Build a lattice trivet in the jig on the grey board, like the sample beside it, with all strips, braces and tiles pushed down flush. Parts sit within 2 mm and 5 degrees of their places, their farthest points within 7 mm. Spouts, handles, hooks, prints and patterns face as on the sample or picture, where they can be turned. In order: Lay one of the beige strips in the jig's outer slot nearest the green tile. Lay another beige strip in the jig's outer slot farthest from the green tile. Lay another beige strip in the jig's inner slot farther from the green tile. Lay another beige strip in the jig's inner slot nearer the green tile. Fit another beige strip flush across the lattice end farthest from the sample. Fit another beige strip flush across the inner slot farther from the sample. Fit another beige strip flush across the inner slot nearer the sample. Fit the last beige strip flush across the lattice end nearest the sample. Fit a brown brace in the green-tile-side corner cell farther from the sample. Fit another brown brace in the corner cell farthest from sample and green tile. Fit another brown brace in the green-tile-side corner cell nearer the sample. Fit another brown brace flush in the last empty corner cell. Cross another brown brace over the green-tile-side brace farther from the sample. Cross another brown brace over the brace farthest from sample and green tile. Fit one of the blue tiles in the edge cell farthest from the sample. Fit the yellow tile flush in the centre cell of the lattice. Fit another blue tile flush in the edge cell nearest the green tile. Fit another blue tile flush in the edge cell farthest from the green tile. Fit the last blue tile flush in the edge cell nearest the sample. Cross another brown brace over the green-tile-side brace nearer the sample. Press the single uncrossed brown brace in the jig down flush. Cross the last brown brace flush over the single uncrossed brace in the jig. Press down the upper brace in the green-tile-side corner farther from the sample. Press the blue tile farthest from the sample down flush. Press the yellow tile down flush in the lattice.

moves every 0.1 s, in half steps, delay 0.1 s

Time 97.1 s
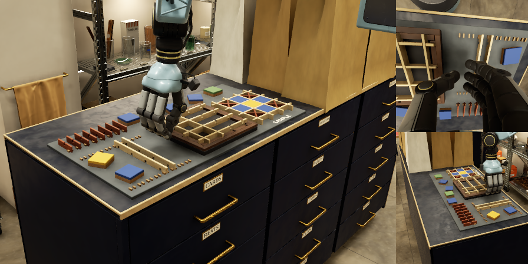C526 R480625517494600494432491427009t500483676i530515678m500515678r470515678e508490431

R473530460
R487534480496500502500
hold
R501506502
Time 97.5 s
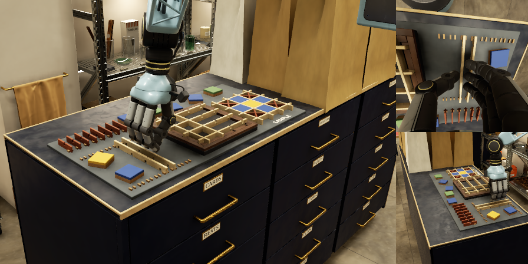C526 R474630510492599491432488428009t500483676i530515678m500515678r470515678e509492428

hold
hold
hold
R497504499
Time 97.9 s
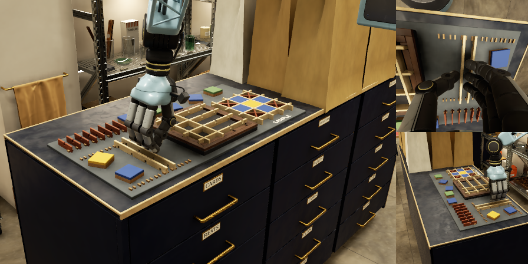C526 R475630510492599491432488428009t500483676i530515678m500515678r470515678e509492428

R496508500
R496512500
R497512499
R499512498501500502500
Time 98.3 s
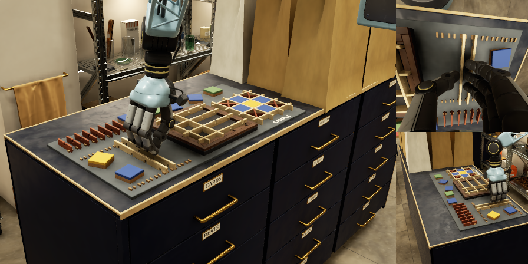C526 R474632510492599491432488428009t500483676i530515678m500515678r470515678e509493429

R500512500
R501512502
R502512504
R502512504
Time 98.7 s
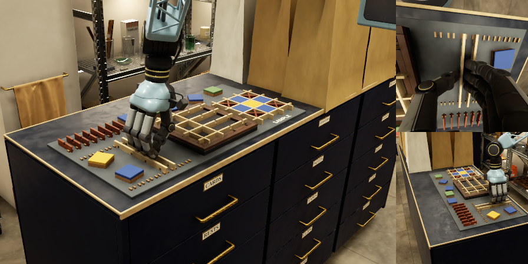C526 R474635510491599491432488427009t500483676i530515678m500515678r470515678e509495429

R504512503e500514500
R503510501
R503506501
hold
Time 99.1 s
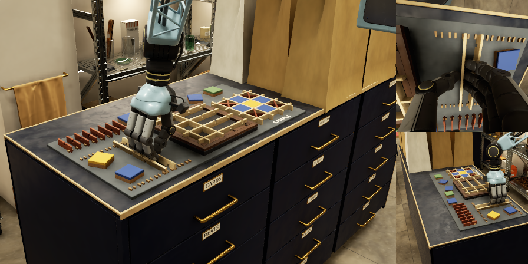C526 R474636510491599491432488427008t500484676i530515678m500515678r470515678e509497429

R500504500
hold
Rt500501500i500498500m500498500r500497500
R498504496t500504500i500495500m500495500r500494500
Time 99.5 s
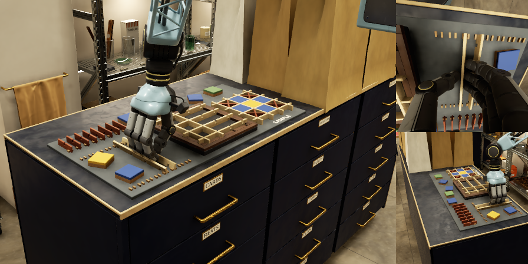C526 R474636510492599491432488427007t500484676i530515678m500515678r470514678e509497429

R495502496m500495500
Rt500505500i500501500m500499500r500499499
R499500498t500505498i500498499m500498499r500497498
R499484498t500513494i500494497m500494497r500493497
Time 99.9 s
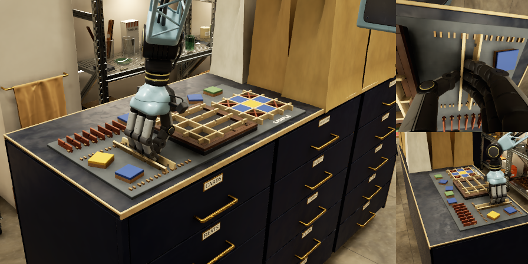C526 R474636510492599491432488427004t500486676i530513678m500513679r470512678e509496429

R504464503t500519490i500489495m500489495r500488495
R517442520t500519490i500488495m500488495r500487495e497464499
R535440543e497464513
R559458571499502498500e489480535
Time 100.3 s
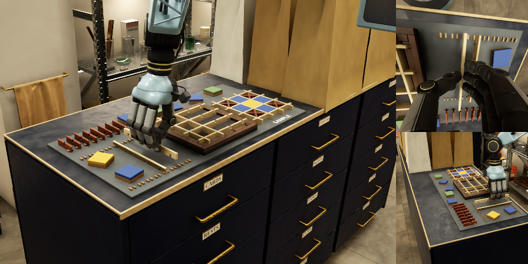C526 R476628512491599492432488427000t500488675i530512677m500511678r470511678e509492429

R578482592501502497500e483498558
R587494604e480508571
R590504602502502499500e481518577
R587500601e483518581
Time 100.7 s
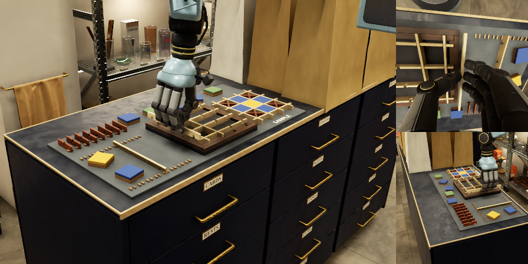C526 R494625533492599492431489428000t500488675i530512677m500511678r470511678e505491443

R587498600501502497500e484522580
R581502593e488524578
R568502580502502499500e491516570
R550514555e496522554
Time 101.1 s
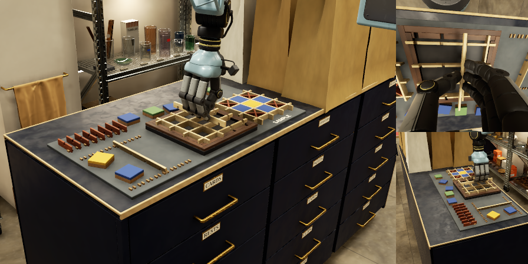C526 R510625552492599493430489429000t500488675i530512677m500511678r470511678e503495459

R531516534502500499500
R513514516
hold
R500500500
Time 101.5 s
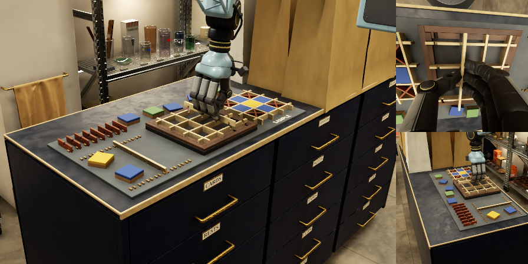C526 R514627556493599493430490429000t500488675i530512677m500511678r470511678e502497464

hold
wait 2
R500502500500498500500
R502504499503494501500
R502506499503492501500
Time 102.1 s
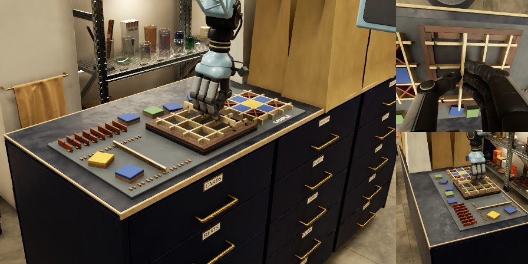C526 R514627556493600493431490428000t500488675i530512677m500511678r470511678e503498464

R500508500
R500510500
R500510500
R498510501
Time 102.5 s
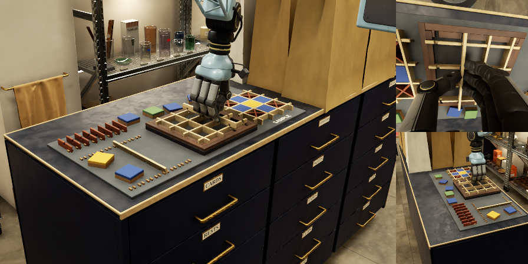C526 R514629556493600494433491426000t500488675i530512677m500511678r470511678e503499463

R498508501
R500508500
R504510498
R503508496
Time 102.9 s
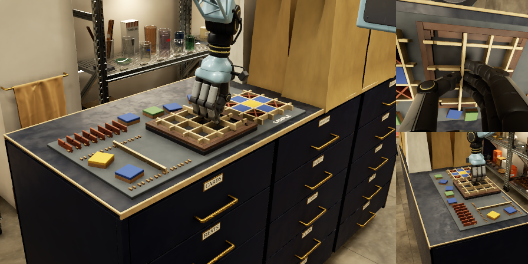C526 R514631556493600494433491426000t500488675i530512677m500511678r470511678e503500464

R501508497
R502508499
R500510500e501512502
Re501512497
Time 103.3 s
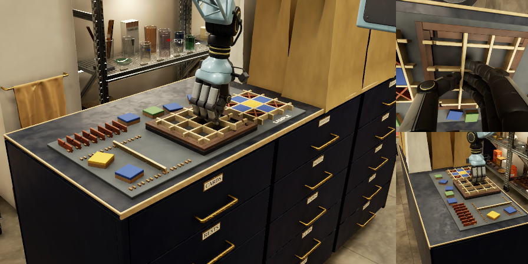C526 R514631556493600494433491426000t500488675i530512677m500511678r470511678e503500464

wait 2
R499506498t500512494i500492497m500491496r500491496
R499504498t500504498i500498499m500497499r500497499
R500502500t500499500i500501500m500501500r500501500
R502498499
R502486499i500501500m500501500r500501500
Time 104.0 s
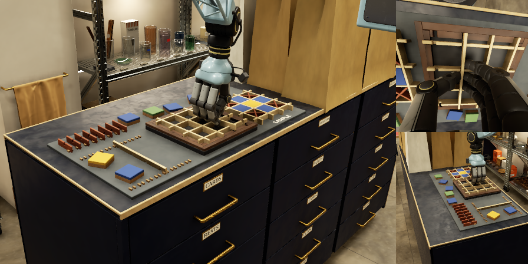C526 R514631556493600494433491426002t500487675i530513677m500512678r470511678e503501464

R500472500t500499500i500501500m500501500r500501500
R499464503501500497500t500497500i500503500m500503500r500504500
R501466506504500495500t500492500i500508500m500508500r500509499e498486483
R504478521507502492500t500488501i500511500m500510500r500511500e501502484
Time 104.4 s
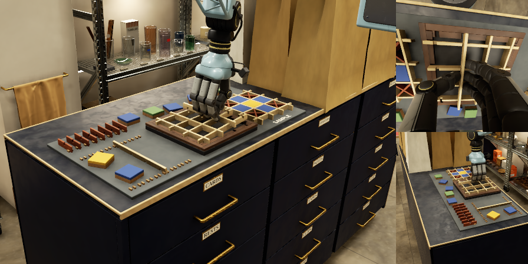C526 R514627556493600494433491426006t500485675i530515678m500514678r470513679e503497463

R506490530509502491500t500488501i500510500m500511500r500511500e501514493
R505500531510502488500m500507500
R504502525510502488500
R501506511507500492500
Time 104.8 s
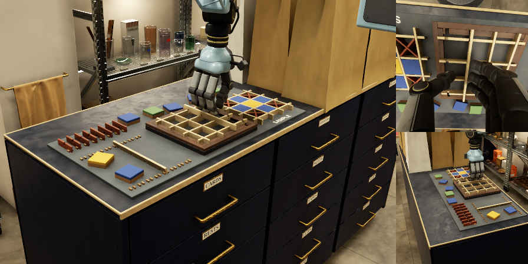C526 R515624562501600501432501427030t500472676i530526678m500526678r470526678e503500460

R501506502
R500508500
R501508502
R500510500
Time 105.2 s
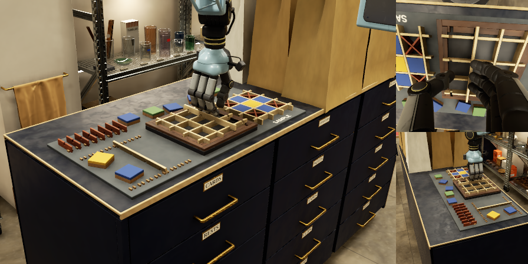C526 R516626563503600503432504427032t500471676i530527678m500526678r470527678e503501460

R500512500
R500516500
R503520501i500501501
R503524501m500502502
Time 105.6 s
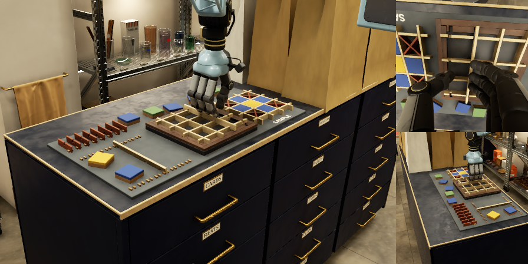C526 R515626563503600502432504427030t500471676i530525677m500525676r470527678e503501460

R503528501i500502502e502524495
R503532501m500503503e503530492
R504534503i500504503m500504504
R504534503m500505504
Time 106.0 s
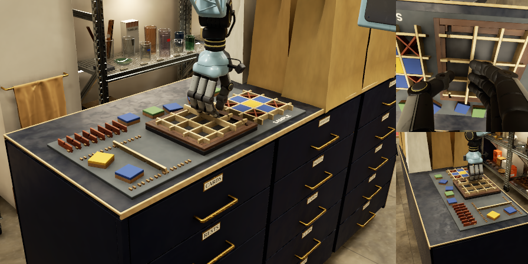C526 R515627562502600502432502427029t500471676i530524676m500523676r470527678e503502461

Ri500505504m500506505
Ri500505504m500506505
Ri500506504m500507505
hold
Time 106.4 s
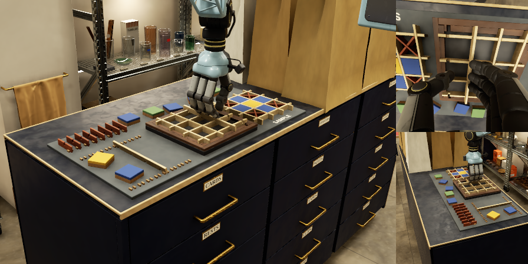C526 R515627562501600501432501426030t500471676i530524677m500524676r470527678e503502462

Ri500507504m500508505
R505530502t500502500i500503503m500504504r500498500
R505516502t500505500i500497501m500498502r500494500
R504498500505500497500i500496501m500497501
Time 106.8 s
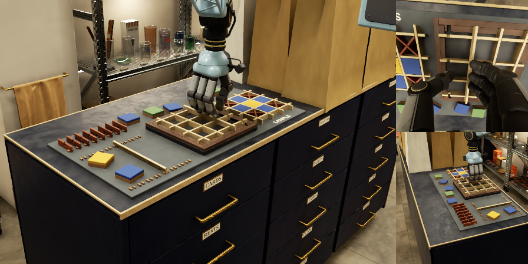C526 R515627562501600500432501426029t500472676i530525678m500525677r470526678e503501462

R502482490499500503500t500505500i500495500m500496501r500498500
R500472478491500509500t500505500i500494500m500495500r500499499e498464501
R498480470487500514500t500502499i500498499m500499499r500497499e497470515
R497500472488500511500t500508497i500495498m500495498r500493498
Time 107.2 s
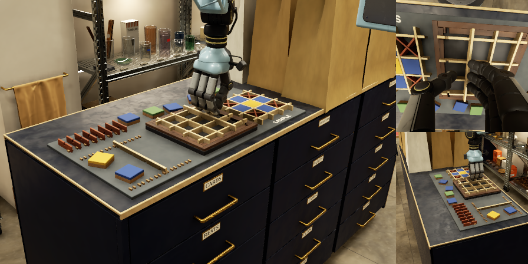C526 R515623559497600497432496427020t500478676i530519678m500520678r470523678e503496462

R496506484492500506500t500502500i500498500m500497500r500496500
Rt500501500i500499500m500499500r500499500
Rt500507498i500496499m500497499r500497499
Rt500498500i500501500m500501500r500501500
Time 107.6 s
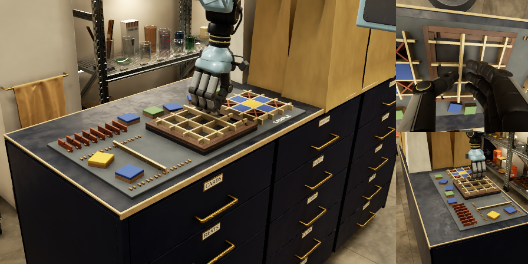C526 R514624556493599492433490427014t500481675i530517678m500518678r470519678e502495464

R501502502t500504499i500498500m500498500r500498500
R501506502501502502500t500496502i500502501m500502501r500502501
R500510500501504502500t500502500i500499500m500499500r500499500
R502512499t500497502i500502501m500501501r500500501
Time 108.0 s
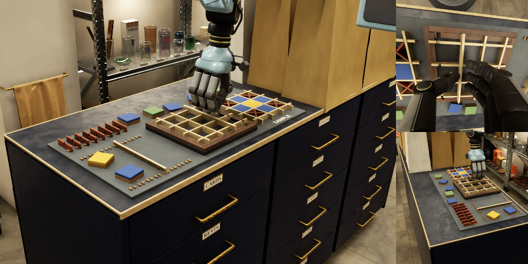C526 R514624556492599493432489427012t500482675i530516678m500517678r470518678e502495464

R500512500t500498501
R501514502
R500512500r500499500
R500512500m500499500
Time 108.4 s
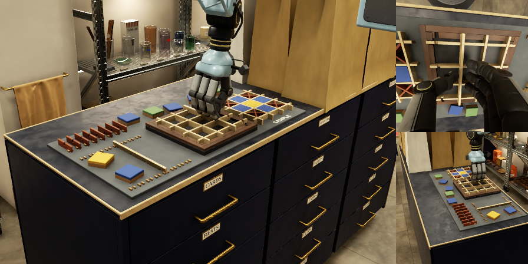C526 R514627556492599493431489428014t500481676i530518678m500518678r470518679e502497465

R500512500
R500514500e501518497
R500512500e501518497
R502512499e500508500
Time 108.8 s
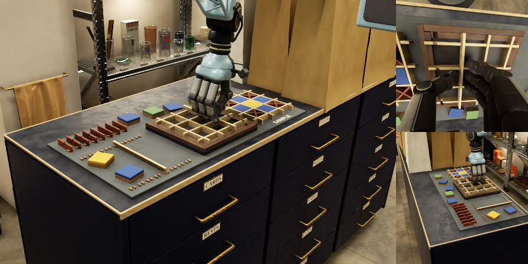C526 R514629556492599493431489428014t500481676i530518678m500517678r470518678e503499465

Re500502504
R501502502
hold
hold
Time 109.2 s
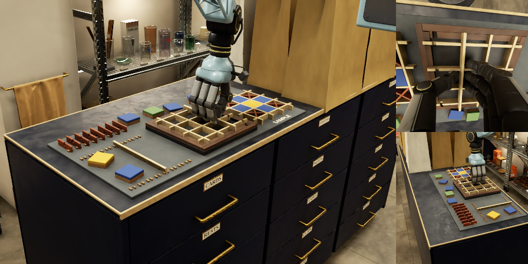C526 R514631556492599493431489428014t500481676i530518678m500517678r470518678e503500465

Rt500501500i500498500m500498500r500498500
Rt500505500i500494500m500494500r500494500
hold
Ri500494500m500494500r500494500
Rt500505500i500497499m500499499r500494499
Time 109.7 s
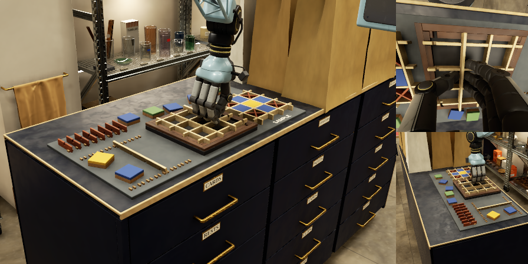C526 R514631556492599493431489428006t500484676i530513679m500513679r470513679e503500465

Rt500502500i500499499r500498499
Rt500507497i500495498m500495498r500496498
Rt500514493i500490496m500490496r500491496
Rt500520490i500487495m500487495r500487495
Rr500488495
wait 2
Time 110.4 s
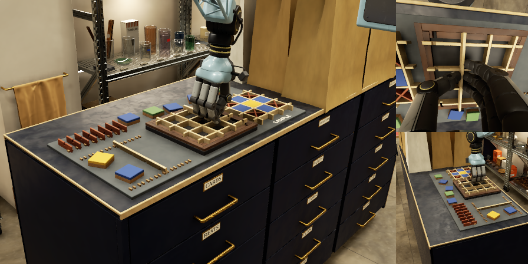C526 R514631556492599493431489428001t500487675i530511678m500511678r470511678e503500465

R500500500500496500500
R501500502500488500500
R501500502500482500500
R501500502500480500500
R502502504500480500500i500485494r500491496
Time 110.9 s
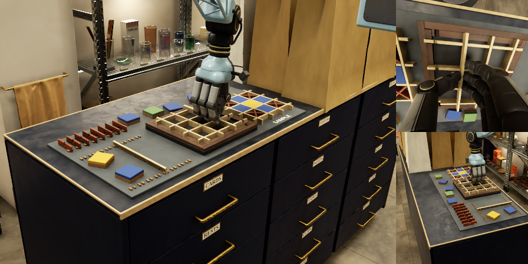C526 R514631556493599492438490422001t500487675i530513679m500511678r470509677e503500465

R504502503500480500500e501514497
Ri500482493r500494498
R503504501501504502500
R503504501501518502500
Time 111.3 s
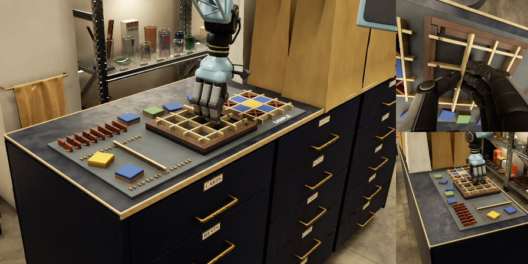C526 R514631556494599491445490417001t500487675i530516680m500511678r470507677e503501465

R503506501501522502500
R500508500500522500500
R500508500500520500500e500502500
R500510500500516500500i500486494r500490496
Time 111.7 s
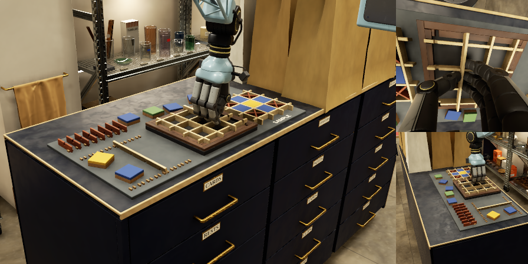C526 R514631556493599493433490427000t500487675i530511678m500511678r470510678e503500465

hold
Ri500488495r500488495
hold
hold
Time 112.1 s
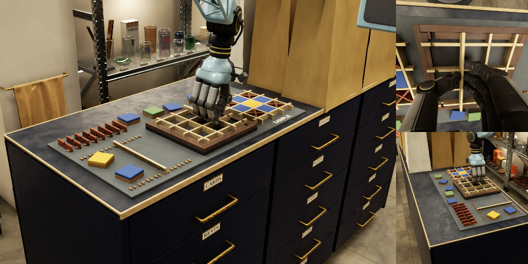C526 R514631556492599493429490430001t500487675i530511678m500511678r470512679e503500465

R500506500t500509496i500494497m500494498r500493497
R500504500t500501500i500499500m500499500r500500501
Rt500499500i500501500m500501500r500501500
R500500500
R500488500t500499500i500501500m500501500r500501500
R500474500t500499500r500501500
R501466502503500496500t500495500i500505500m500505500r500505500
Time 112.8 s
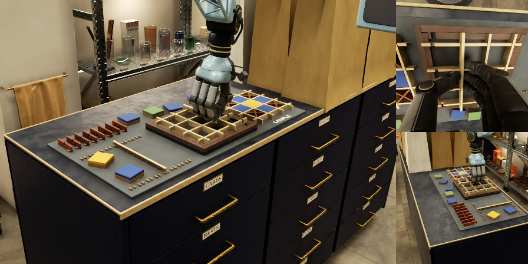C526 R514630556492599493429490430005t500485675i530512678m500513678r470514679e502499465

R502468508505498493500t500490500i500509499m500509499r500511499e501490479
R504480521507496492500t500487500i500512499m500511499r500512499e501506484
R505492531509496491500i500510500m500510500
R506502530510496488500t500494501
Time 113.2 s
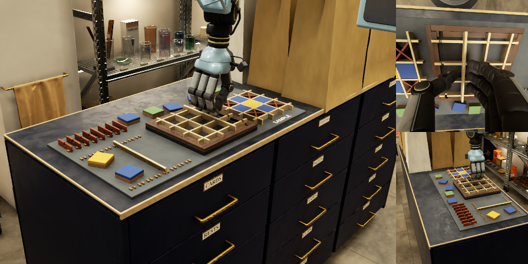C526 R515624560497600498430497429026t500474675i530523678m500524677r470525678e503497462

R504502521512496487500
R502504508i500502500
R498506501504498498500
R501508502
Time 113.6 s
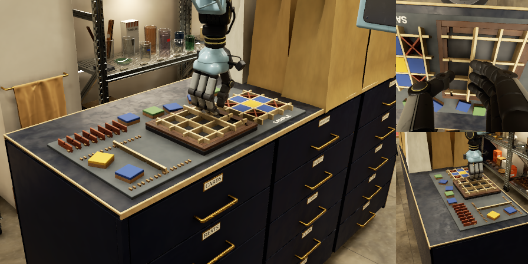C526 R516625563503600503432504427032t500471676i530526678m500526678r470526678e503500460

R501508502
R500508500
R499508498
R500508500
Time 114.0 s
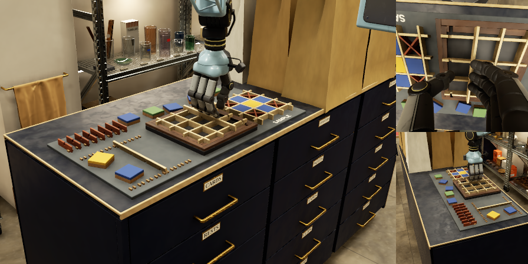C526 R516626563503600503432504427032t500471676i530527678m500526678r470526678e503501460

R500510500
Rr500501501
R501510502
Rm500501501r500502501
Ri500501501
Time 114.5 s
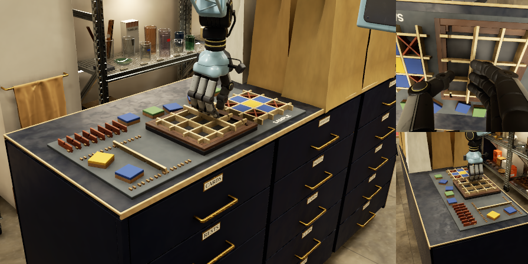C526 R515627563502600503432503427031t500471676i530526677m500526677r470525677e503501461

Rr500503502
R501514502m500502502e502520495
R501516502i500501501e502520490
R500518500e502518495
Ri500501501e501512497
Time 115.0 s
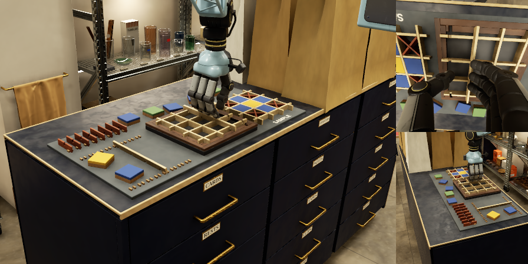C526 R516626563502600503432503427031t500471676i530526678m500526678r470525678e503502460

Rr500504502
R503518501m500503502r500505502
R503514501t500502500i500499501m500500501r500501501
R503500501t500506500i500496501m500496501r500496501
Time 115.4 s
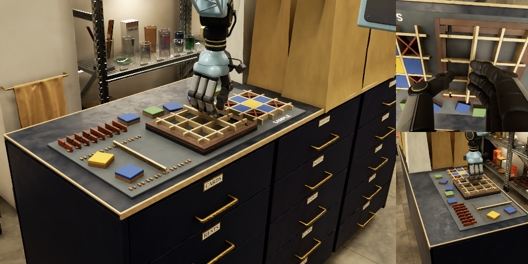C526 R515627563501600502432503427031t500471676i530526678m500525678r470525678e503501461

R502484499501500497500i500495500
R499474485494500505500t500506500i500494500m500494500r500495500
R495472469487502514500t500501499i500498499m500498499r500498499e498462510
R497492468485502514500t500507498i500496499m500496499r500496499e497474520
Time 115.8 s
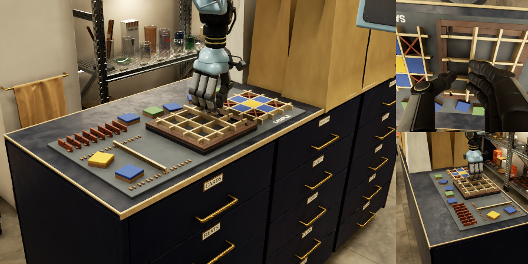C526 R515623561499600499432499427020t500477676i530521678m500521679r470521678e503496461

R497510477488502511500t500502500i500498500m500498500r500498500e497488526
R499514489492500506500t500503500i500498500m500498500r500499500e497498520
Rt500509497i500495498m500495498r500495498
R500500500t500501500i500499500m500499500r500499500
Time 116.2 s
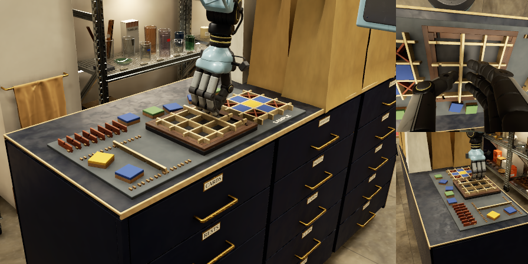C526 R514624556492599492431489428015t500481675i530518678m500518678r470519678e502495464

Rt500504498i500497499m500497499r500497499
Rt500496502i500501501m500501501r500501501
R501504502i500501501
R502510499
